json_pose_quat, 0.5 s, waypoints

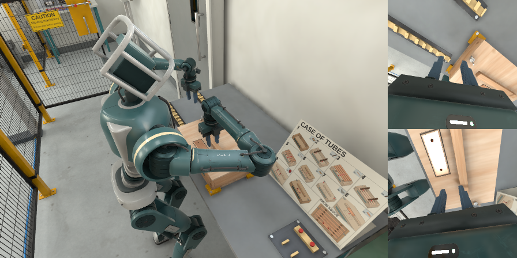R 315 -51 179, 1 1 -100, 100 0 1, 30. L 374 297 192, 1 2 -100, 35 -94 -1, 42. Base. Camera -36 -741 941, 27 70 -66, 90 -42 -8
{"right": {"position": [0.315, -0.051, 0.179], "rotation": [0.001, 0.707, 0.707, 0.005], "gripper": 0.030}, "left": {"position": [0.374, 0.297, 0.192], "rotation": [0.007, -0.984, -0.176, -0.006], "gripper": 0.042}, "base": [0.000, 0.000, 0.000]}

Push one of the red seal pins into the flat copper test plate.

{"right": {"position": [0.375, -0.241, 0.143], "rotation": [0.000, 0.707, 0.708, -0.001]}, "left": {"position": [0.374, 0.297, 0.191]}}
